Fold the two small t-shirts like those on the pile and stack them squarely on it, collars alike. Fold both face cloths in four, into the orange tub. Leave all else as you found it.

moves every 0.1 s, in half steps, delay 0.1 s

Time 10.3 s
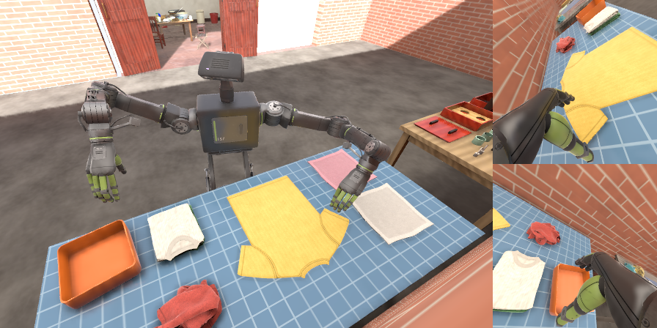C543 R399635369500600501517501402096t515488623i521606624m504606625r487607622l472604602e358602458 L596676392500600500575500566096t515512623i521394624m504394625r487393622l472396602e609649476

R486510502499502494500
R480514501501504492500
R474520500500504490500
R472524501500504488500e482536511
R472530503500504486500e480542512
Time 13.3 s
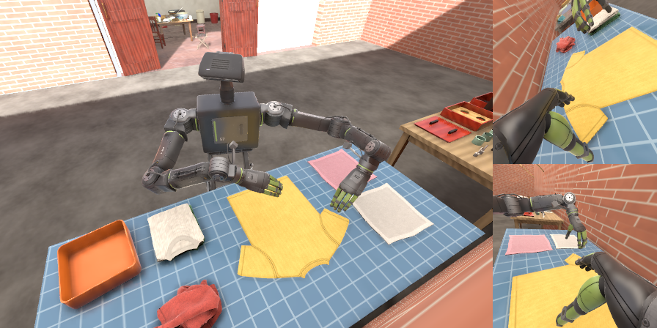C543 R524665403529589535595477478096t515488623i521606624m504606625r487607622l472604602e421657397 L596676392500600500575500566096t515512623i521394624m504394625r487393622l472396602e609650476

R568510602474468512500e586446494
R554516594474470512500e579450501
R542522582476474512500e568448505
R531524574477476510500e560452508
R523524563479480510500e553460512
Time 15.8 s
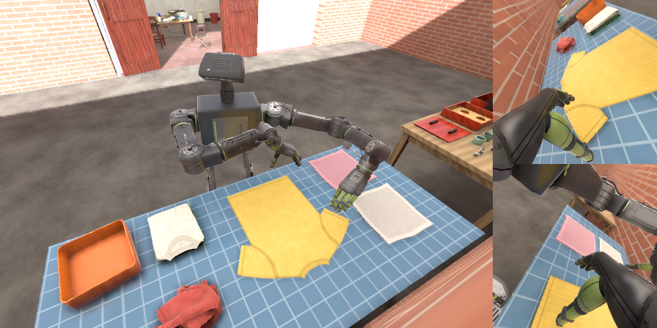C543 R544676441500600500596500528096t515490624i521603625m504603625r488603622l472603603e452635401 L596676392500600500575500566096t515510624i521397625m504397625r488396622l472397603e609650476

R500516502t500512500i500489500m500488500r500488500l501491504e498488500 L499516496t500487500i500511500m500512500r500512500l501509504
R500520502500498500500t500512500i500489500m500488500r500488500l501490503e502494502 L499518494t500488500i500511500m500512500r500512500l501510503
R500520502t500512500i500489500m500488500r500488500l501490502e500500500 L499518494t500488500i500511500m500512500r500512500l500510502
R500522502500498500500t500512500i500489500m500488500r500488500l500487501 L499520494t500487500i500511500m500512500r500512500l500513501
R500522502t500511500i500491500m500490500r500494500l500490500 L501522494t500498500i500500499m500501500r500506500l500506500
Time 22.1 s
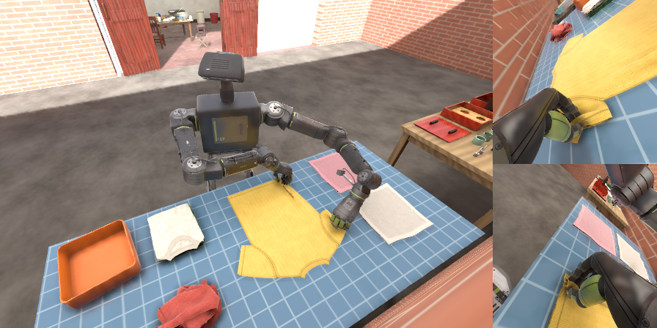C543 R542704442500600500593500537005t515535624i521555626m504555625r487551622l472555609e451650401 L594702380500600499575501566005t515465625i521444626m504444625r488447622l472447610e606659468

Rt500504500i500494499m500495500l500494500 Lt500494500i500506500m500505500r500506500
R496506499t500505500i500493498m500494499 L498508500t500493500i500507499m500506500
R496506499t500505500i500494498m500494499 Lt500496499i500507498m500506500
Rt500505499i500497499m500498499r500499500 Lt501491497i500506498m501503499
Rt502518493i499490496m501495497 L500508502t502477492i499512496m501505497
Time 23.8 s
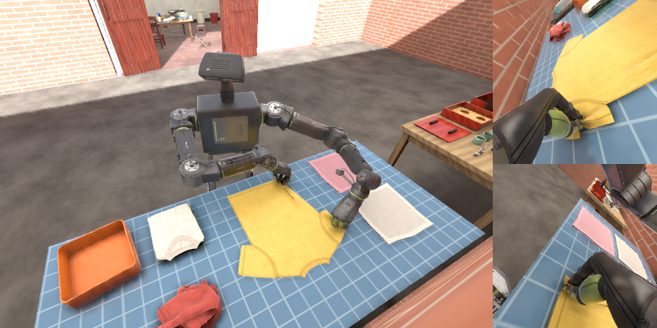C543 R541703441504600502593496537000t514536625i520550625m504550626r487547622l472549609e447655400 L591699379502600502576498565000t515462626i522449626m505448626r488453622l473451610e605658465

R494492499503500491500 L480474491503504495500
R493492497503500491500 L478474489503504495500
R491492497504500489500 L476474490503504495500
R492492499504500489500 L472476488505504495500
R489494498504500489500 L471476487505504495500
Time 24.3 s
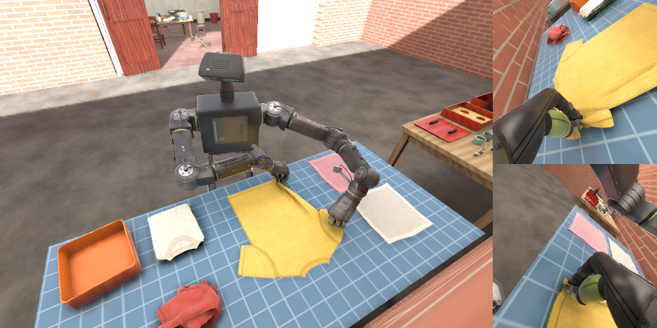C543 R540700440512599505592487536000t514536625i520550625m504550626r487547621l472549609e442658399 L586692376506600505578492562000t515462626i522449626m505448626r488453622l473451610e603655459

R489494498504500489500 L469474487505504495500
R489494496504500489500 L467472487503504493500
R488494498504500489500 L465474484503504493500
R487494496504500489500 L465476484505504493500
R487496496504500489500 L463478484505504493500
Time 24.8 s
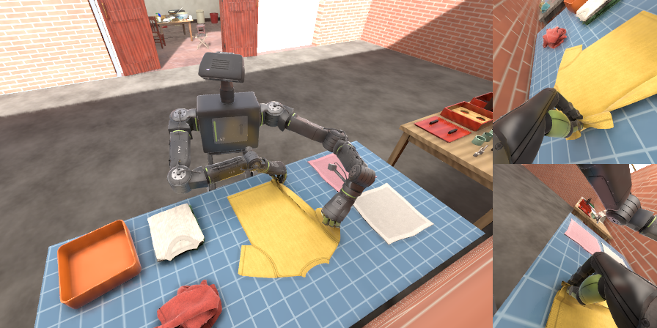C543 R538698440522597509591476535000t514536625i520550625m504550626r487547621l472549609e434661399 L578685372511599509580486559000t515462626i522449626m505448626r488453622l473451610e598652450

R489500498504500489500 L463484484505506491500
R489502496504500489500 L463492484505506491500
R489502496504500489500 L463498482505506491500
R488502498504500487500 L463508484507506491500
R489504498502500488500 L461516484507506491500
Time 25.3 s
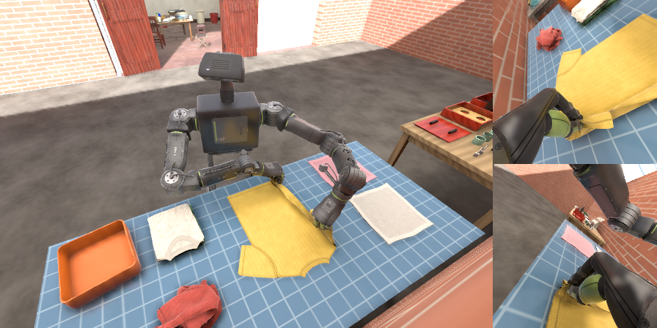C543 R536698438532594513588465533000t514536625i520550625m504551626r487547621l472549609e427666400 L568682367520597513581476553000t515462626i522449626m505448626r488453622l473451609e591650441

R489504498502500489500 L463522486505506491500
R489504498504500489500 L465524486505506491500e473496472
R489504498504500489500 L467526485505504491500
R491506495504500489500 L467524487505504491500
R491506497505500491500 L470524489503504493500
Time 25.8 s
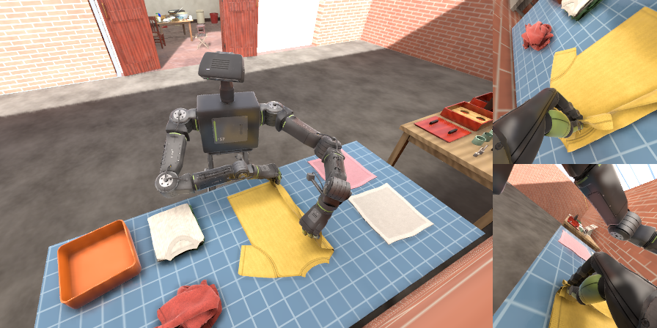C543 R534698437542589516583455532000t514536625i520550625m504551626r487547621l472549609e421671401 L559688363528594517581467548000t515462626i522449626m505448626r488453622l473451610e584650433

R491506497505500491500 L472522490503504493500
R492506499503500491500 L474524490503504493500
R492508499503500491500 L476524490503502493500
R491508497503500491500 L478522491501502496500
R491508497503500491500 L481522493501502496500
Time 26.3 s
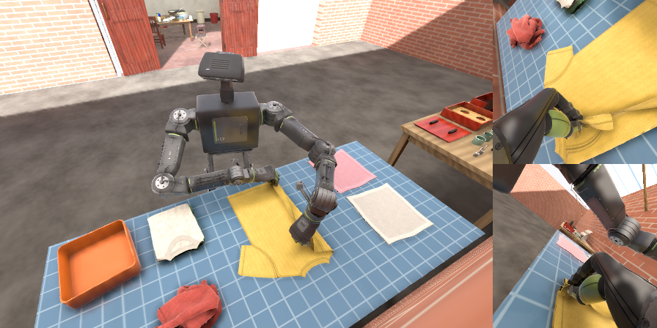C543 R532700436549585519579447530000t515536625i520550625m504551626r487547621l472549609e416675403 L553695360534592520580460545000t515462626i522449626m505448626r488453622l473451609e577652429

R494506499503500491500 L483522495501502496500
R494506499503500493500 L485520494501502496500
L489510498
hold
hold
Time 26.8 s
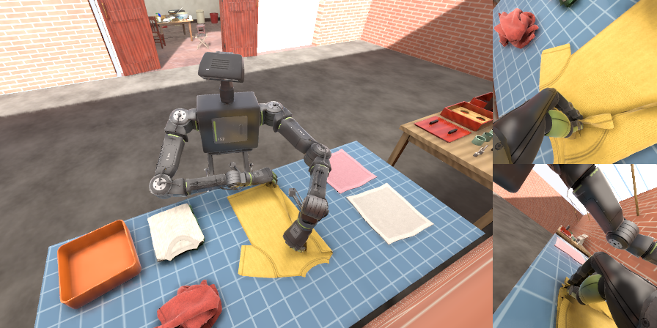C543 R531701436554582521576442529000t515536625i520550625m504551626r487547621l472549609e413677405 L549699358537590520580457543000t515462626i522449626m505448626r488453622l473451609e574653427

L500500502
hold
hold
R500502502
R501502504
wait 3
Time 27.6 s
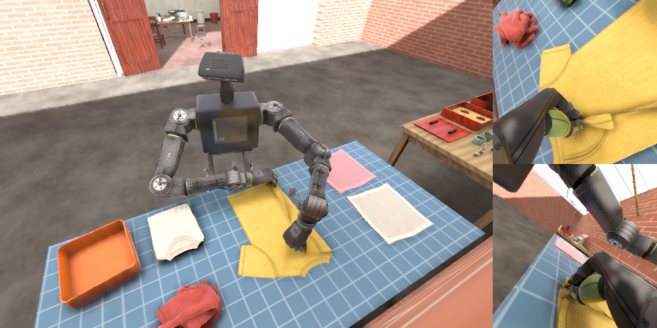C543 R531701436554582521577442529000t515536625i520550625m504551626r487547621l472549609e413677405 L549699358537591520580458543000t515462626i522449626m505448626r488453622l473451610e574653427

R500498502 L494498499
R500494502498498500500 L489496496
R500492502 L487496494
R500492502 L489496496
L492498499
hold
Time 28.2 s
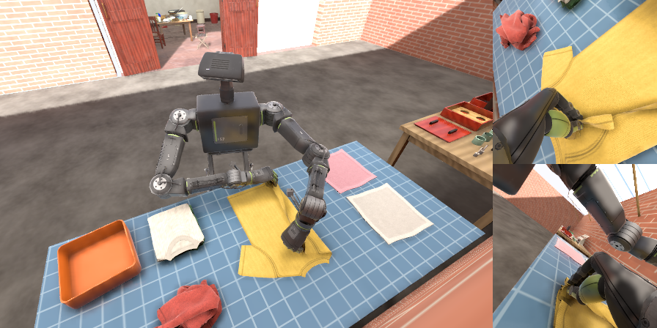C543 R531699436553582521576443530000t515536625i520550625m504551626r487547621l472549609e414676404 L547698357537591520580458543000t515462626i522449626m505448626r488453622l473451609e571652425

hold
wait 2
R498498502 L498500500t504464483
R496496501498500500500t503523490i500492497m500497496r500506501l499505501 L498498500t503475489i498509496m499503497r499494500l499495500
R496494501t501503498i501507500m500509499r500514501l499512501e499484492 L496496501t501497497i499494500m499491499r499485501l498484501
R496496501498500502500t500488500i501518500m500518500r499521501l499519501e499486492 L496496501t500513498i499483499m499485499r500478500l500478500
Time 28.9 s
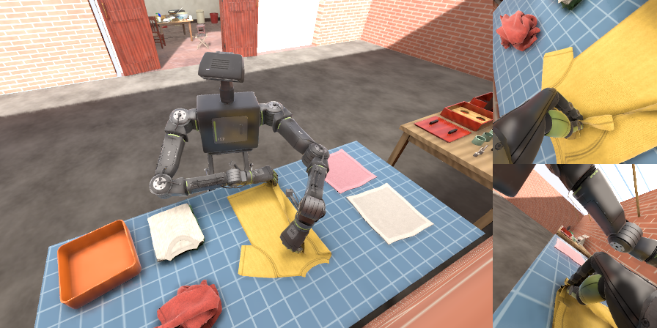C543 R531698436553582520576443530000t515538624i521551626m504552626r487550622l471552610e414675404 L547698357537591520580458543000t514461625i522447626m504447626r487450622l472448609e571652425

R496496501t500483500i500518499m500515500r500515500l501518499 L496498501t501518499i499483499m500487499r500482500
R496494501500500502500t500484501i500515499m500512500r501508499 L496498499i500485499m500488500r501490499l501492499
R496494501t500494500i500506500m500505500r501505499 Lt500507501i500494500m500494501l500496499
R494494499499502504500i500501500 L496496501i500499500
R489486496496502511500t500501500 L489488498497500505500t500499500
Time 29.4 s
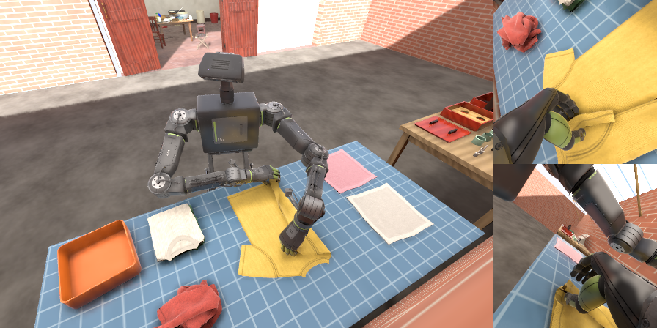C543 R530697436551583520578445530033t515522624i521571625m504570626r488570622l472572609e413673403 L546697356537591520580458543034t515478624i521428625m504429625r488430622l472428609e570652424

R483478493494500515500 L483478495494500511500t500499500i500501500
R481474493493500517500 L483474493492500513500
R481476493493500519500 L483474493492500513500
R481476493493500519500 L483472493492500513500
R478474491493500517500 L483474493492500513500
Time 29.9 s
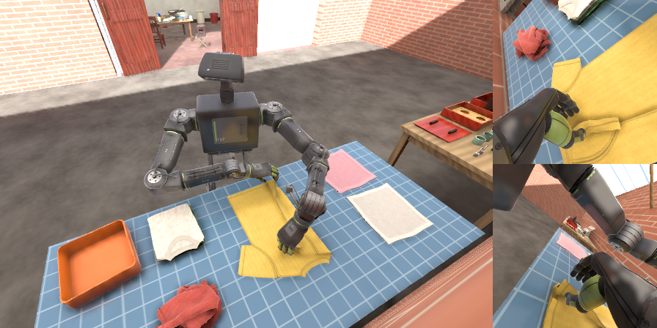C543 R525691433538591515585459533032t515523624i521570625m504571626r488571622l472572609e414661399 L541691354528595515584468545033t515477624i521430625m504429626r488429622l472427609e571651425

R472476488491500520500 L474478492492498515500e504492501
R465480484491500522500 L468482489492498515500
R463482482491500522500 L464482488490498516500m500500499
R463484482491500522500 L464484488490496516500
R463484482491500522500 L465484488492496515500
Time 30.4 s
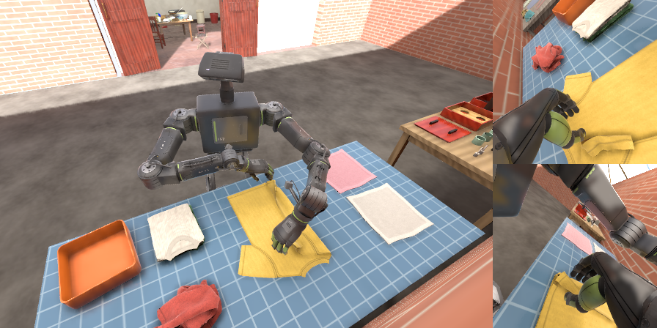C543 R516685428520598507591479535032t515523624i521570625m504571626r488571622l472572609e412648397 L533685351514599508586484548032t515477625i521430625m504429625r488429622l472427609e571651425

R463482482493500521500 L465484488492496515500
R463482482493500521500 L464484488490496514500
R465484484491500520500 L466484489490496514500
R478490491494500513500 L479490495
hold
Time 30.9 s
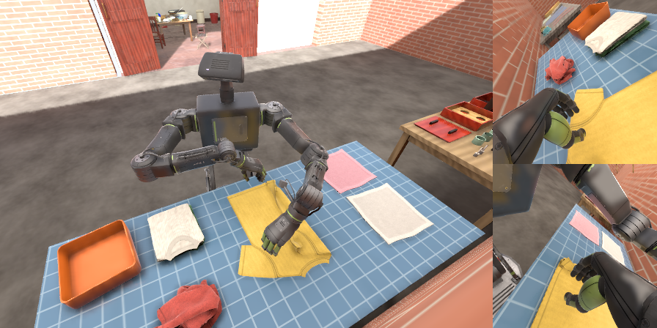C543 R505681423502600500593499536032t515523624i521570625m504571626r488571622l472572609e410639397 L524681347500600500585499552033t515477625i521430625m504429625r488429622l472427609e570652424

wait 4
L500502502
hold
hold
hold
R518502511497500507500e528482495 L518500513503502495500
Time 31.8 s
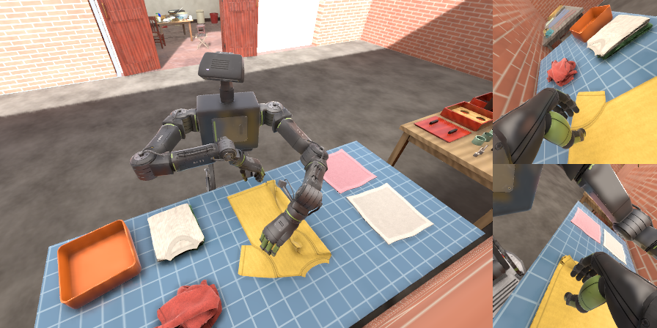C543 R505681423500600500593500536032t515523624i521570625m504571626r488571622l472572609e410639397 L523681347500600500585500552033t515477625i521430625m504429625r488429622l472427609e570652424

R538504522496498513500e566470493 L538502524505504491500
R552506530494498515500 L552506532506504489500
R554510530495500517500 L554510534508504488500
R554514530493500517500 L555514536508504487500
R554518532493500517500 L557516537508504485500
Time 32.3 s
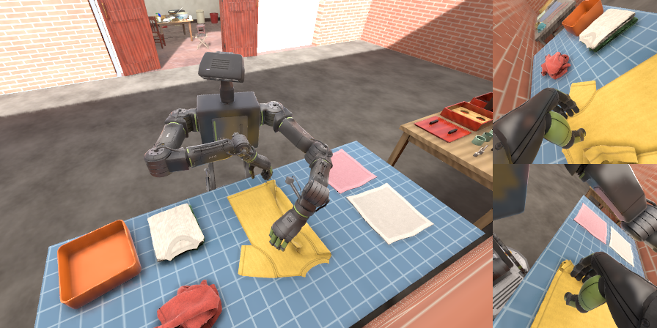C543 R516682429487599496592513536032t515523624i521570625m504571626r488571622l472572609e432632397 L535683353509599505587489549033t515477625i521430625m504429625r488429622l472427609e577652429

R554522532493500517500 L557520537508502485500
R554526530493500517500 L557524535508502487500
R549528528493500517500 L554526534508502487500
R545530525492500515500 L552528532508502488500
R538534522492500513500 L546532531506500489500e526502522
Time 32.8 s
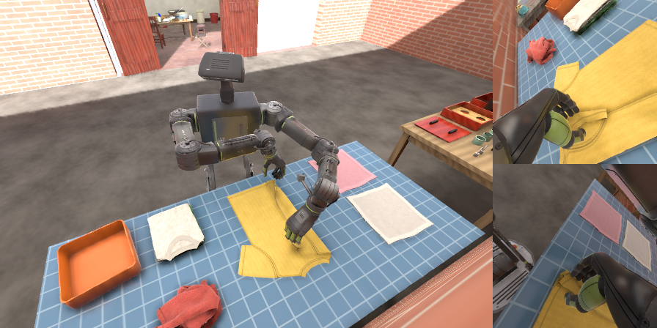C543 R530689436470595489588531535032t515523624i521570625m504571626r488571622l472572609e456631403 L551689363523597512585474545033t515477625i521430625m504429625r488429622l472427609e585653435

R534540519494500513500e559532525 L539538528505500491500
R527542516496500511500e548548520 L535538525505500491500
R522538512497500509500e537548518 L528536522503500493500
R512522508497500505500e522528512 L516520513
hold
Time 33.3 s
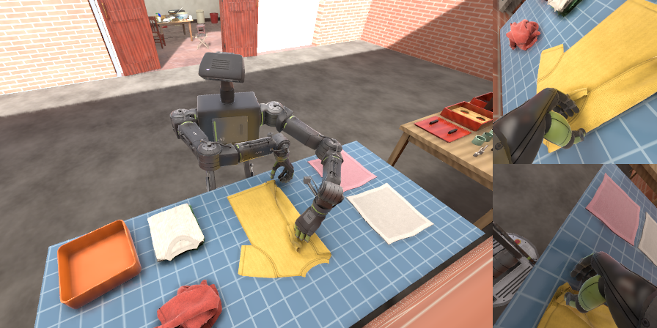C543 R538699440460591485584542533032t515523624i521570625m504571626r488571622l472572609e468640409 L562698370529594516583467544033t515477625i521430625m504429625r488429622l472427609e590656441

L496500501
hold
R498502500
hold
R498502500
hold
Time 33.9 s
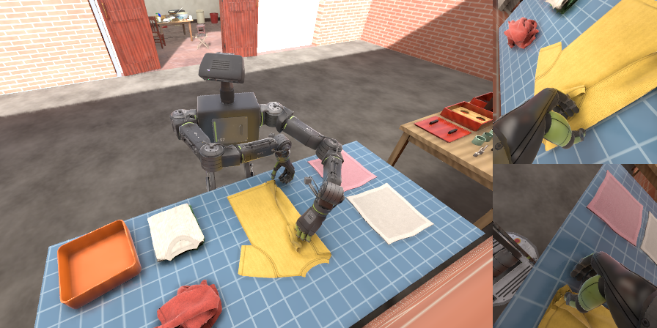C543 R538699440460590485584543533032t515523624i521570625m504571626r488571622l472572609e468640409 L562698370529594516583467544033t515477625i521430625m504429625r488429622l472427609e590656440

R498502500
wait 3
R489500496 L489500496502500498500
R478500491 L481500493
R474500490 L476500490
R476500492 L478500489
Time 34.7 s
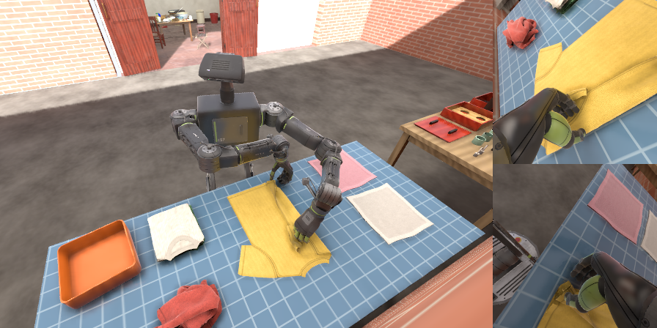C543 R535699438460591485584542533032t515523624i521570625m504571626r488571622l472572609e465640407 L559698368530594517583466544033t515477625i521430625m504429625r488429622l472427609e588656438

R478500491 L478500491
R478500489 L478500491
R476500490 L478502491
R476502492 L476502492
R476502492 L478502491
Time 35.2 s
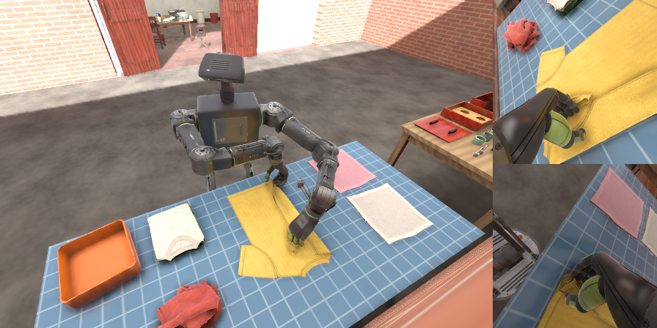C543 R529699435461591485584542533032t515523624i521570625m504571626r488571622l472572609e459640404 L553699365530594517583466544033t515477625i521430625m504429625r488429622l472427609e584656435

R478502489 L478500491
R478502489 L476500492
R476502492 L478500491
R476502492 L478500491
R478502491 L478502491
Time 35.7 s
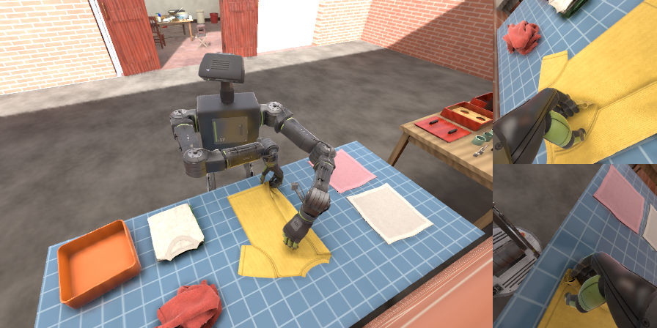C543 R523699432461591485584542533032t515523624i521570625m504571626r488571622l472572609e453640401 L548698363530594517583466544032t515477625i521430625m504429625r488429622l472427609e580656431

R478502491 L476502492
R476502492 L476500492
R476502490 L478500491
R476504490e474494492 L478500491
R478504491 L478500491
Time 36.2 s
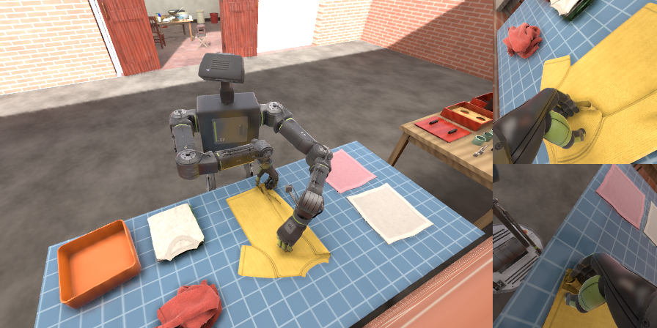C543 R517700429461591485584542533032t515523624i521570625m504571626r488571622l472572609e447640399 L542699360530594517583465544032t515477625i521430625m504429625r488429622l472427609e576656428

R478502491 L478500489
R476502492m500500499 L478502491
R476500490500500498500 L478498489
R474486488502500489500 L478488488497498505500m500500501
R469470487507500483500 L477474484493496509500
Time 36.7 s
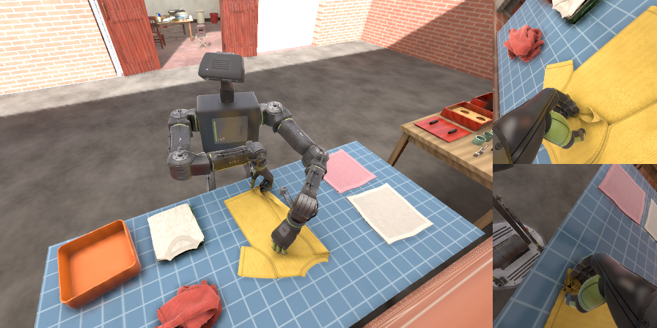C543 R511699426464592485586539533032t515523624i521570625m504571625r488571622l472572609e439640397 L536698357529594516583467545033t515477625i521430625m504429625r488429622l472427609e571655425

R467464485509500480500 L477468484492494513500
R467466485509500478500m500500501 L477468484492494513500
R467466485509500478500 L477468482492496513500
R469468487507500481500 L477470484492496512500
R480480491504500489500 L487482492495498507500e500492500
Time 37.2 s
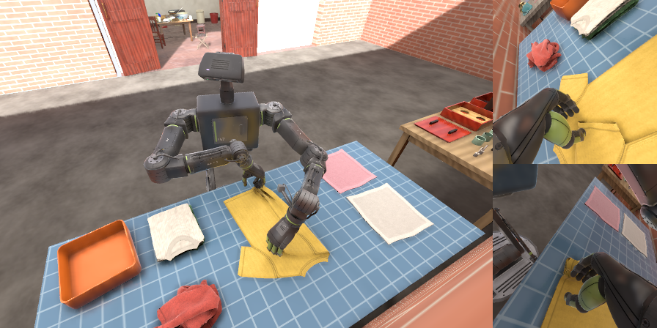C543 R503689422482598493591519536032t515523624i521570625m504571626r488571622l472572609e418642396 L530689351517598510584480551032t515477625i521430625m504429626r488429622l472427609e569653424

L496494499e502492502
hold
hold
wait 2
R500500502
R501500504
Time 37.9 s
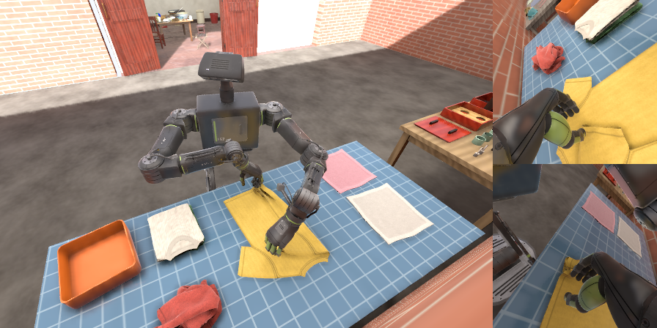C543 R503688422484598494592518536032t515523624i521570625m504571626r488571622l472572609e417642396 L529688351516598510584482551032t515477625i521430625m504429626r488429622l472427609e569652424

hold
hold
hold
R505504503501510496500t500503500i500499500m500498500r500497500l501498500 L503504508497506505500t500496499i500501500m500502499r500504500l500504500
R509508505503522491500t501513497i500494499m500496499 L510506512495512509500t501487497i500506499m500504499
R511512506504528487500t500505499i500498500m500498499l500498500 L515508516494516511500t500495499i500502499m500502499r500503500
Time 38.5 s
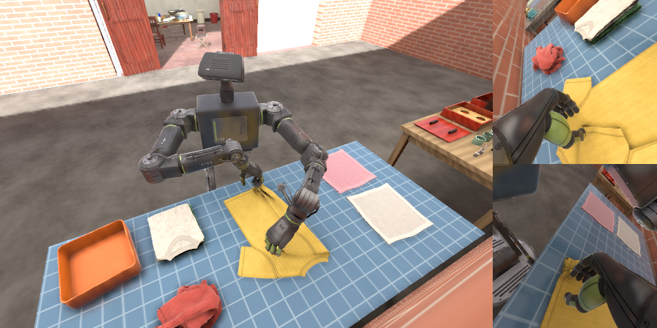C543 R504689422485599495594515531030t515525624i521570625m504570626r488570622l472571609e416643396 L530689352514599508586484548029t515475624i521430625m504430625r488431622l472429609e572653425

R511514506502532486500t501512497i500493499m500496499l500499500 L515510518494518511500t501487497i500507499m500504499
R511516506502534488500t500499500i500500501m500499500 L515512518494520513500t500501500i500500501m500501500
R513514506502532488500t501507498i500496499m500497499e492510501 L515510518494520513500t501491497i500505499m500503499
R513512506500530488500t499492503i500503501m500501501e496512501 L515508516496518511500t499504501i500499500m500500501
R509510507500524488500t499492502e500512502 L512508512498514511500t499508503i500498501
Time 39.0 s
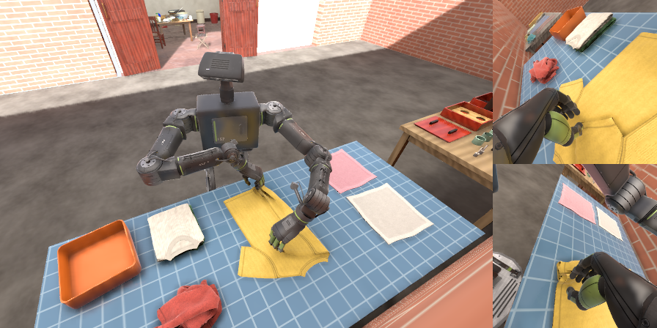C543 R508692424497600500600503502014t516535622i521564625m504565624r488568621l472570609e413646397 L534691355503600500594497533013t516463621i521437624m504434624r488433621l472431609e577658430

R505508505499514494500m500502501 L508506509499508506500
R500502502500506498500i500501500
hold
R498502502
hold
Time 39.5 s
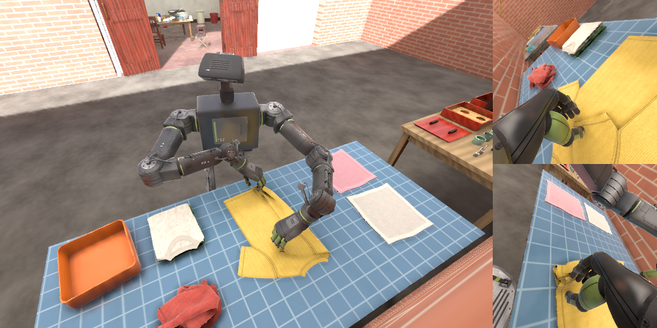C543 R509693424501600500600499493026t515526624i521567625m504567625r488568621l473570609e413648397 L535692357500600499596501528024t515473625i521433626m504434625r488433621l472431609e578660431

hold
R500502502500508500500t500498500i500502500m500502500r500502500l500502500
R501502504498520500500
R501500504498526500500
R501500504500528500500
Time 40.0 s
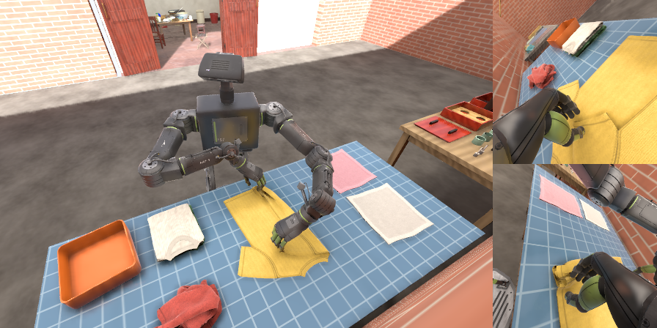C543 R509693425500600500598500481029t514525624i521569625m504569625r488570622l472572609e415648397 L535692357500600500596500528024t515473625i521433626m504434625r488433621l472431609e578660431

R501500504500530500500
R501502506500532500500
R503502506500534500500
R503502506498536500500
R501500504498534500500
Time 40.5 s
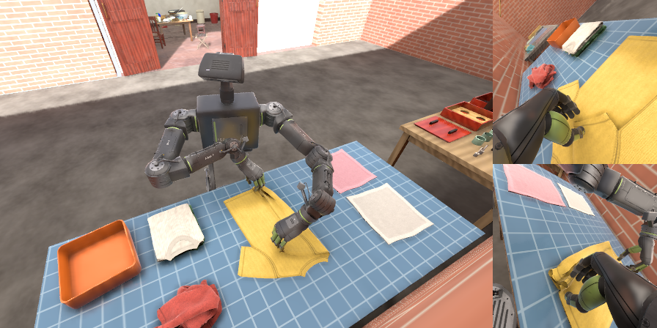C543 R510693425500600500588500452030t514525624i521569625m504569625r488570622l472572609e423649396 L535692357500600500596500528024t515473625i521433626m504434625r488433621l472431609e578660431

R501500504500532500500
R501502504500532500500
R501502506500530500500
R501502506500526502500
R501502504500522500500
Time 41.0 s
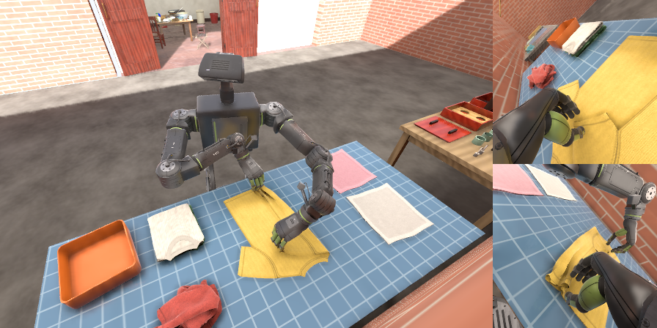C543 R510693426500600500570500429030t514525624i521569625m504569625r488570622l472572609e432650396 L535692357500600500596500528024t515473625i521433626m504434625r488433621l472431609e578660431

R500502502500514500500
hold
hold
R498510500498494500500
R498522500498490500500
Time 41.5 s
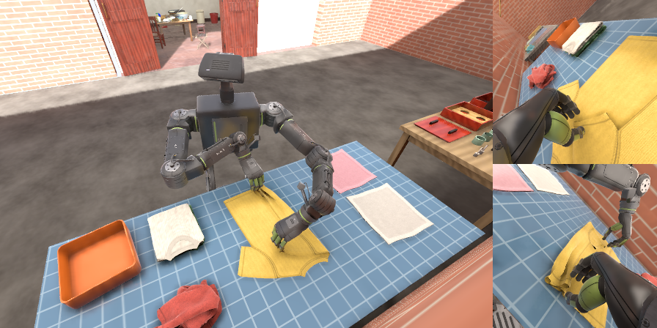C543 R510694426500600500567500426030t514525624i521569625m504569625r488570622l472572609e433650397 L535692357500600500596500528024t515473625i521433626m504434625r488433621l472431609e578660431

R498528500500488500500
R500524500500488500500
R500516500500492500500
hold
hold
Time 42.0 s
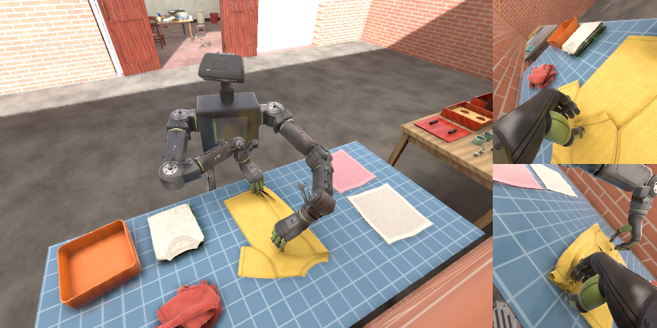C543 R510699426500600500573500431030t514525624i521569625m504569625r488570622l472572609e431653397 L535692357500600500596500528024t515473625i521433626m504434625r488433621l472431609e578660431

hold
Rt501505500i500495500m500495500r500495500l500495500
hold
Ri500494500m500494500r500495500l500495500
Rt500503500i500494500m500494500r500495500l500495500
Rt500503500i500494500m500494500r500495500l500495500
Ri500494500m500494500r500495500l500495500
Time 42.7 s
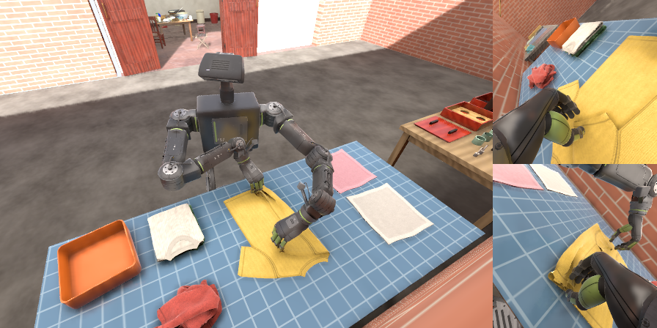C543 R510699426500600500573500431016t515530624i521561626m504561626r488563622l472565609e431653397 L535692357500600500596500528024t515473625i521433626m504434625r488433621l472431609e578660431

Rt500503501i500494500m500494500r500495500l500494500
Rt500504501i500494500m500494500r500495500l500494500
Rt500505500i500494500m500494500r500495500l500494500
Rt500507499i500493499m500494499r500495500l500494500
Rt500507499i500493498m500494499r500495500l501494500
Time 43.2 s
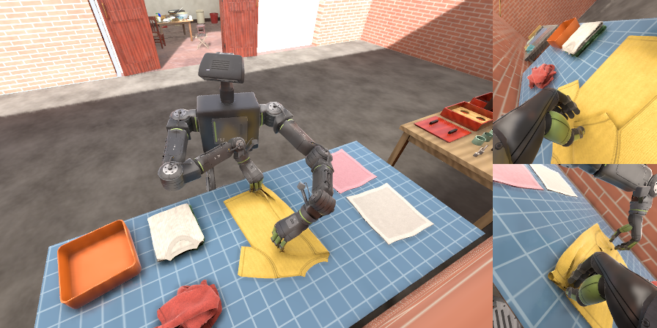C543 R510699426500600500573500431002t515536625i521553626m504552626r488555622l472556609e431653397 L535692357500600500596500528024t515473625i521433626m504434625r488433621l472431609e578660431

Rm500495500r500495500l501494500
Rt500505500r500495500
Rt500506500r500496500
Rt500507499
Rt500508499
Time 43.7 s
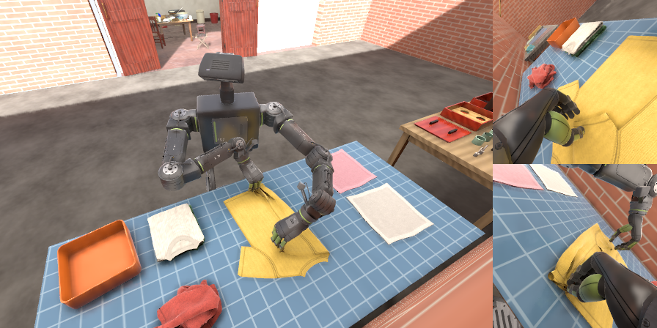C543 R510699426500600500573500431000t515540625i522550625m504547626r488548622l473549610e431653397 L535692357500600500596500528024t515473625i521433626m504434625r488433621l472431609e578660431

Rt501513495i499494498m501496498
Rt503524489i498487495m501493496
Rt504532483i497481492m501491494
hold
hold
